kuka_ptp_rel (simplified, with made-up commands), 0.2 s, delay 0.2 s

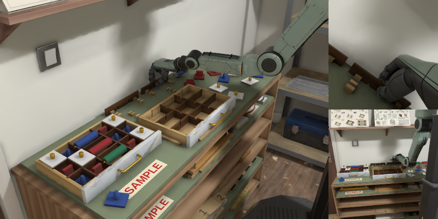R joints 17 22 64 -13 -25 14, 776 -219 49, 38 -17 -91, 84 -36 41, 6, tips 20 43 149, 31 68 150, 8 68 150, -13 48 79. Torso joints 768. Base. Camera 392 1222 777, 20 -84 -51, -97 -23 -1

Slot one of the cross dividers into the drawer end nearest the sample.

PTP_REL {A1 0.00, A2 -0.02, A3 0.05, A4 0.02, A5 -0.02, A6 -0.02}
GRIP(0.3)
SET_thumb({thumb_x 0.6, thumb_y 5.9, thumb_z -2.0})
SET_index({index_x -0.7, index_y -0.5, index_z -1.0})
SET_middle({middle_x 0.1, middle_y 0.0, middle_z -0.9})
SET_ring({ring_x 0.0, ring_y 0.0, ring_z -1.4})
